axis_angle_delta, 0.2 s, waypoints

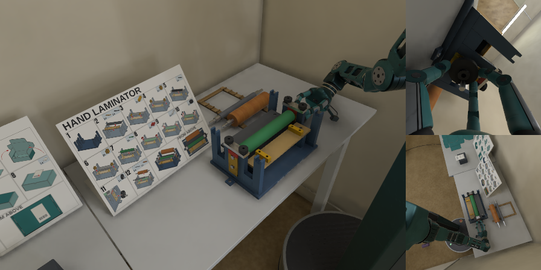R 278 206 85, -62 78 3, -7 -10 99, 47, tips 0 -57 152, 17 10 156, -16 9 156. Base. Camera -497 545 695, 75 1 -66, -5 -100 -7

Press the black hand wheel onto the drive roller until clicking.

position: 0.0 0.0 0.0; rotation: 0.67 0.68 -0.28 0.1; gripper: 3.2; thumb: 0.0 0.7 -0.2; index: -0.5 -0.3 -0.2; middle: 0.5 -0.1 -0.1
